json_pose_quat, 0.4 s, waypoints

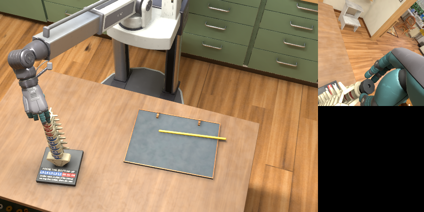R 855 -59 375, 1 -2 -100, 76 65 -1, 29, tips 14 25 122, 24 69 124, 6 69 123, -9 30 75, -17 31 66. Base. Camera 1570 564 1615, -58 -15 -80, -29 96 3
{"arm": {"position": [0.855, -0.059, 0.375], "rotation": [0.007, 0.416, 0.909, -0.006], "gripper": 0.029, "thumb": [0.014, 0.025, 0.122], "index": [0.024, 0.069, 0.124], "middle": [0.006, 0.069, 0.123], "ring": [-0.009, 0.030, 0.075], "little": [-0.017, 0.031, 0.066]}, "base": [0.000, 0.000, 0.000]}

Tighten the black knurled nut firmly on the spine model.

{"arm": {"position": [0.855, -0.060, 0.376], "rotation": [0.001, 0.390, 0.921, -0.004], "gripper": 0.027, "thumb": [0.015, 0.027, 0.122], "index": [0.024, 0.066, 0.124], "middle": [0.006, 0.068, 0.123], "ring": [-0.009, 0.031, 0.078], "little": [-0.018, 0.033, 0.070]}, "base": [0.001, 0.000, 0.000]}
